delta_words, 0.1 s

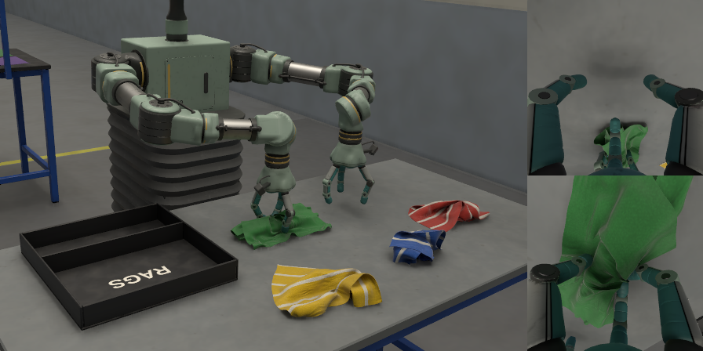R 53 637 1422, 1 100 0, -54 1 84, 39, tips 0 -43 146, 12 16 141, -7 17 140. L 240 606 1542, -1 100 0, 90 1 -43, 89, tips 0 53 147, 46 -26 147, -45 -26 147. Base. Camera 655, 1 34 94, 100 -4 0

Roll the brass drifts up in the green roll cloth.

R left 1 down 3 away 2 tipaway 0 close 15t500534489i487484491m511480490 L right 0 open 1t500500500i500500500m500500500 B500500500
